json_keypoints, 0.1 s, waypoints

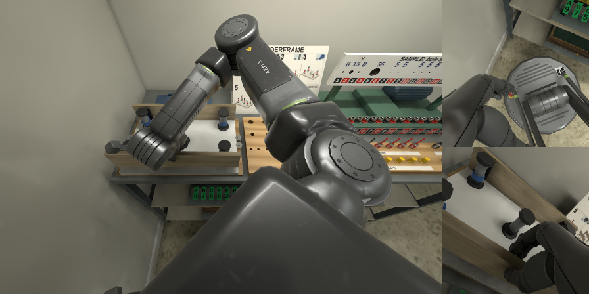R 371 -165 941, 2 -1 -100, 68 -73 2, 10, tips 15 32 125, 24 57 125, 7 57 125, -10 43 56, -22 42 51. L 101 146 789, -61 -36 -71, -75 -2 66, 96, tips 15 12 123, 21 -106 124, 4 -106 125, -13 -107 122, -28 -104 102. Base. Head -46 54. Camera 47 -53 1417, 40 -42 -81, -72 -69 1
{"right": {"points": [368.6, -163.4, 1060.9, 360.5, -153.9, 940.6, 381.2, -176.0, 941.3], "thumb": [14.7, 31.8, 124.5], "index": [23.9, 57.1, 124.9], "middle": [6.7, 57.2, 124.9], "ring": [-10.2, 42.6, 56.2], "little": [-21.8, 41.7, 50.7]}, "left": {"points": [173.9, 188.3, 874.3, 57.2, 144.3, 827.2, 144.7, 147.0, 751.0], "thumb": [15.0, 12.0, 123.1], "index": [21.1, -105.7, 124.2], "middle": [4.0, -106.2, 125.3], "ring": [-12.5, -106.9, 121.5], "little": [-28.1, -104.4, 102.2]}, "base": [0.0, 0.0, 0.000], "head": [-0.803, 0.942]}

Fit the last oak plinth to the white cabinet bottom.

{"right": {"points": [368.7, -164.4, 1056.4, 363.4, -157.9, 936.3, 377.1, -172.5, 936.6], "thumb": [17.3, 57.3, 114.3], "index": [21.8, 46.4, 120.8], "middle": [5.3, 43.1, 117.3], "ring": [-10.5, 42.1, 55.9], "little": [-21.4, 41.7, 50.6]}, "left": {"points": [173.6, 187.6, 874.7, 57.2, 143.7, 827.0, 145.2, 145.7, 751.4]}, "base": [-0.3, -0.1, 0.000], "head": [-0.801, 0.939]}
